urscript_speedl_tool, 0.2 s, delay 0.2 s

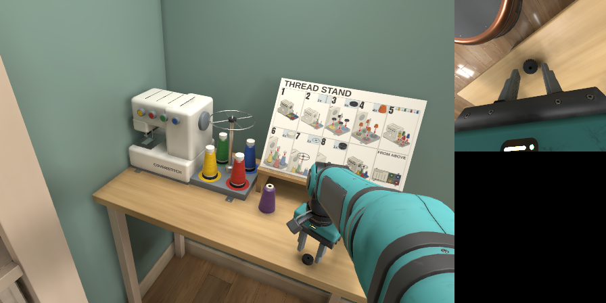R 239 593 501, 0 100 -1, -70 0 71, 41. Base. Camera 632, 2 51 86, 100 -4 0

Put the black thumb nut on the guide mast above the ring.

speedl(in_tool([-0.003, 0.001, 0.048, 0.00, 0.00, 0.00]), a=5)
rq_move(161)
set_base([0.000, 0.000, 0.00])
